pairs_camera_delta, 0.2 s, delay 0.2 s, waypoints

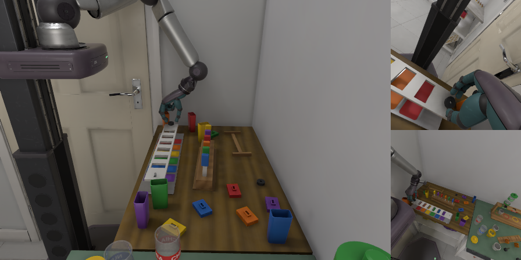R -104 -48 1075, -1 91 42, -100 -4 6, 29, tips 15 25 124, 23 69 126, 7 69 125, -10 40 66, -21 39 60. Camera 493, 1 -91 -42

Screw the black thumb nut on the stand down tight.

position x=+1 y=+0 z=-1 rotation rx=+0.1 ry=+1.0 rz=+0.4 grip=-1 thumb thumb_x=+0 thumb_y=+0 thumb_z=+0 index index_x=+0 index_y=+0 index_z=+0 middle middle_x=+0 middle_y=+0 middle_z=+0 little little_x=+0 little_y=+0 little_z=+0
